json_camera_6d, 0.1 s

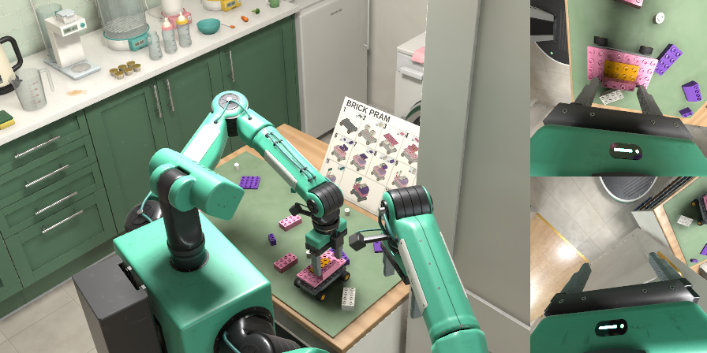R 268 223 1308, 8 81 58, -28 -54 79, 110. L 164 225 1754, 9 81 58, 71 -46 54, 72. Base. Camera 1314, -8 -81 -58
{"right": {"position": [0.268, 0.223, 1.308], "rotation": [-0.957, 0.226, -0.182, -0.279, -0.542, 0.793], "gripper": 0.110}, "left": {"position": [0.164, 0.225, 1.754], "rotation": [-0.703, -0.361, 0.612, 0.706, -0.460, 0.539], "gripper": 0.072}, "base": [0.000, 0.000, 0.000]}

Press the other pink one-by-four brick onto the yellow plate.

{"right": {"position": [0.268, 0.223, 1.308], "rotation": [-0.957, 0.226, -0.182, -0.279, -0.541, 0.793], "gripper": 0.110}, "left": {"position": [0.140, 0.204, 1.763], "rotation": [-0.737, -0.340, 0.584, 0.670, -0.476, 0.569], "gripper": 0.072}, "base": [0.000, 0.000, 0.000]}
